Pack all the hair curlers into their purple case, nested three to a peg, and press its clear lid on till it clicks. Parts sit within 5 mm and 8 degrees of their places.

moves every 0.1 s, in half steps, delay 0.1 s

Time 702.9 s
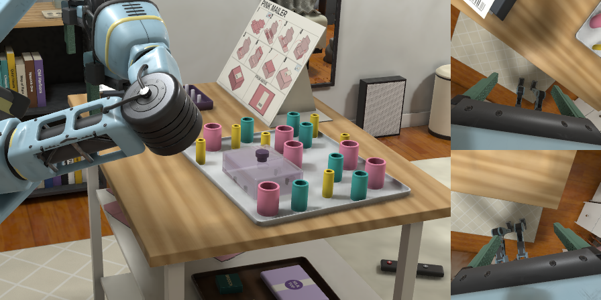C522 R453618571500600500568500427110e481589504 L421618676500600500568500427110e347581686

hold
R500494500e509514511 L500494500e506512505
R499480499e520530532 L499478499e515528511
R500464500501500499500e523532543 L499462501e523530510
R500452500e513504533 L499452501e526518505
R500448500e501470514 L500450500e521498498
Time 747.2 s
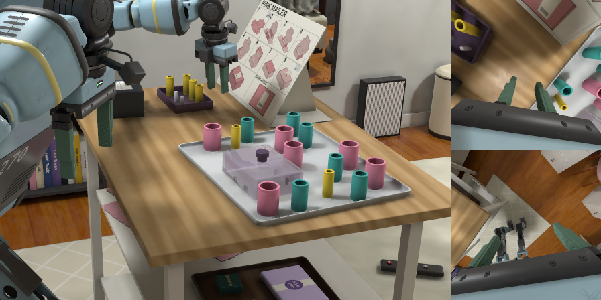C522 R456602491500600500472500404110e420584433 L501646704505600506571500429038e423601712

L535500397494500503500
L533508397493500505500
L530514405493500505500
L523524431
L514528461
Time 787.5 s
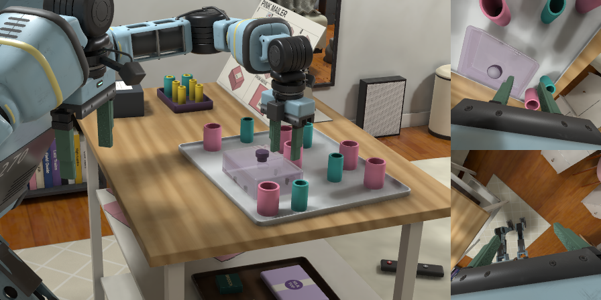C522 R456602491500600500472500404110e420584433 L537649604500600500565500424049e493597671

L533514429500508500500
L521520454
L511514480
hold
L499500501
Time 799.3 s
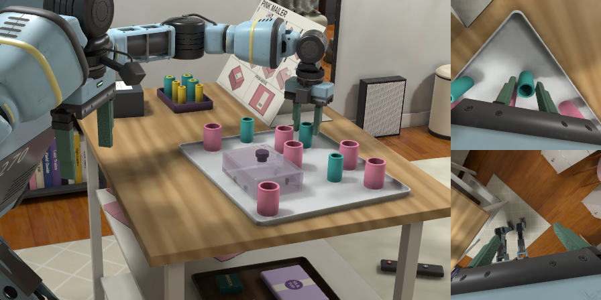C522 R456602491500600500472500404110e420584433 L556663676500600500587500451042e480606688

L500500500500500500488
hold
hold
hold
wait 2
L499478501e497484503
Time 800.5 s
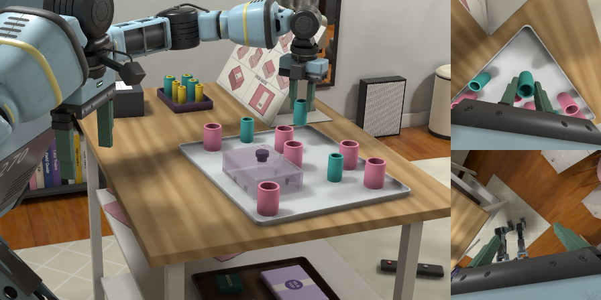C522 R456602490500600500472500404110e420584433 L551647681500600500587500451032e476601692

L433470569500502500500
L431484572
L429494574500500500500
L429498574
L429502574
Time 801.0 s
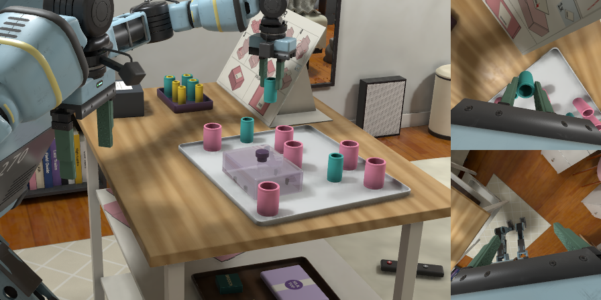C522 R456602491500600500472500404110e420584433 L532641701501600500587499451032e458600704

L429502574
L429500574
L429500574e437504518
L429502574e441508514
L429502574e447510511
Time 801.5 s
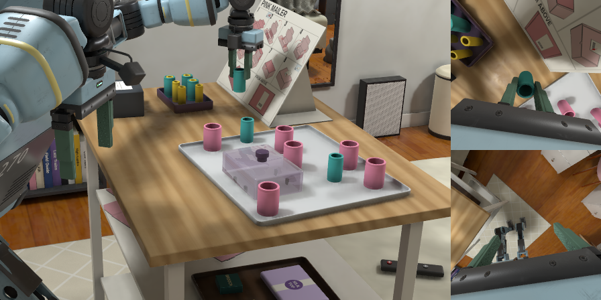C522 R456602491500600500472500404110e420584433 L513641722501600500587499451032e439601710

L428500575e445506506
L429500574
L431502572
L433504569
L447504555
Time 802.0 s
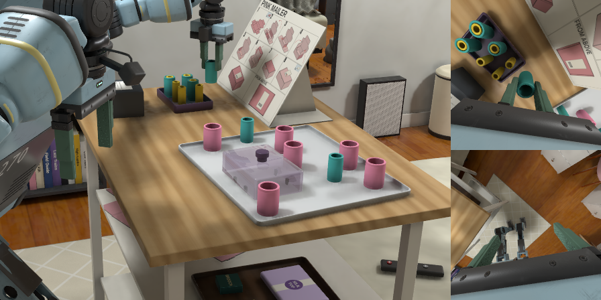C522 R456602490500600500472500404110e420584433 L494642742500600499587499451032e425602712

L465506535
L484504518
hold
hold
L501500499500502500500
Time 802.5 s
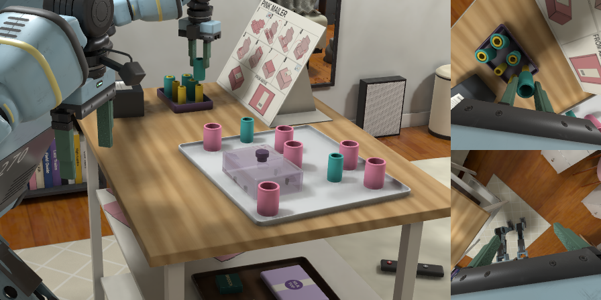C522 R456602490500600500472500404110e420584433 L487642749500600500587500451032e421602712

L500500500
hold
hold
hold
L499508499
L499518499
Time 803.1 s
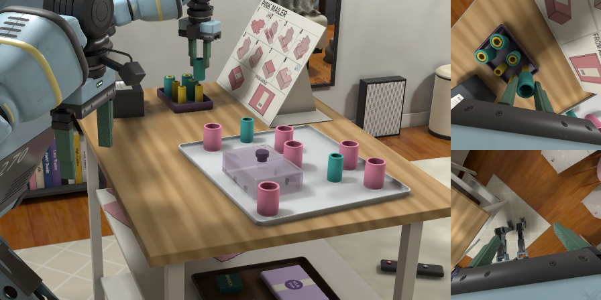C522 R456602491500600500472500404110e420584433 L487643749500600500587500450032e421602712

L499524499
L499528499
L500538500
L500546500e499512501
L500550500e497516500
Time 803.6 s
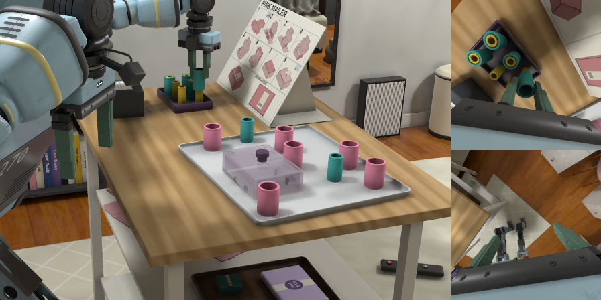C522 R456602490500600500472500404110e420584433 L487651749500600500586500450032e419602712

L501548501
L500538500
L500526500
L500514500
hold
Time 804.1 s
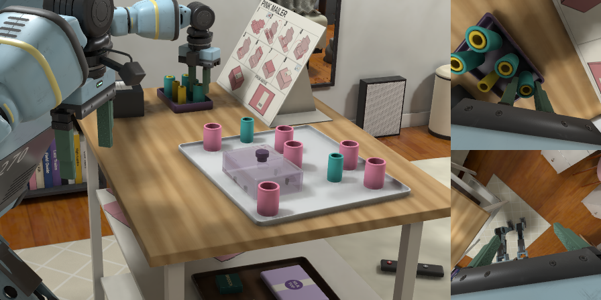C522 R456602490500600500472500404110e420583433 L487662749500600500587500450032e419605712

hold
L500500500500500500513
hold
L500498500
hold
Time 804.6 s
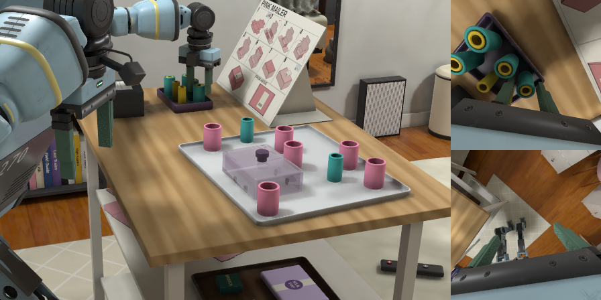C522 R456602491500600500472500404110e420583433 L487662749500600500587500450045e419605712

L500488500
L500470500
L504450493500500500504
L509432478
L522440455
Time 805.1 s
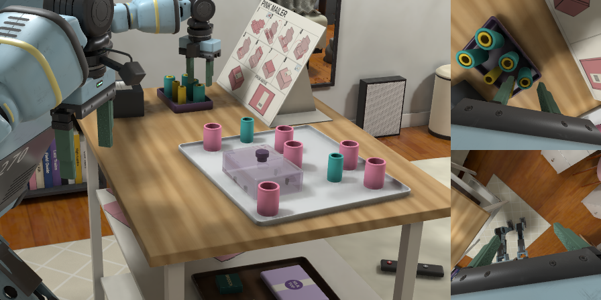C522 R456602491500600500472500404110e420583433 L487653748500600500587499450049e419604712

L537468431
L545490416e516508501
L547498410
L547500410500500500500
L545502410
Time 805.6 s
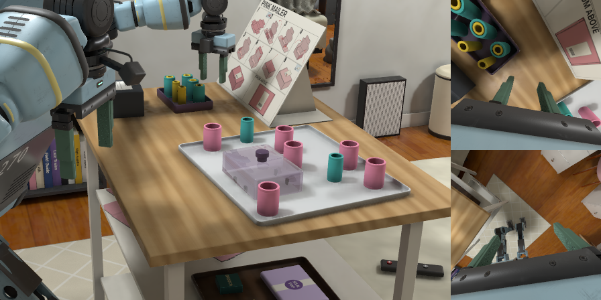C522 R456602491500600500472500404110e420583433 L498647727500600500587500450049e422603712

L545500410500500500500
L546500409
L547500410
L547502410
L546506412
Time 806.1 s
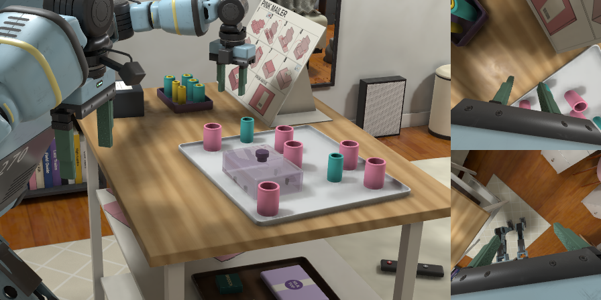C522 R456602491500600500472500404110e420583433 L510647702500600500587500450049e433602712

L545512413
L535520429
L521526457
L511522480
L504512493
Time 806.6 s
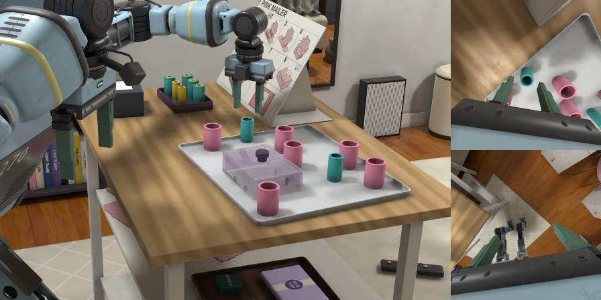C522 R456602490500600500472500404110e420583433 L519652684500600500587501450049e446601709

hold
hold
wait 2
L500522500
L500544500500500500493
L500548500
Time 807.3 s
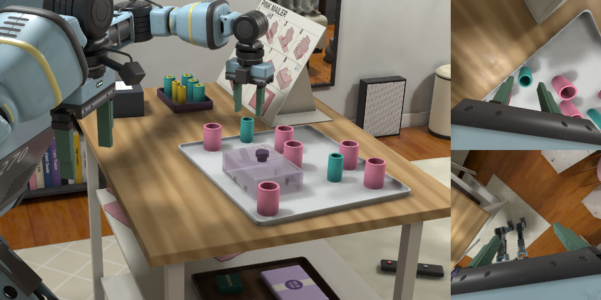C522 R456602490500600500472500404110e420583433 L519655683500600500587500450049e447601708

L500538500
L500522500
hold
hold
L500498500501500499488
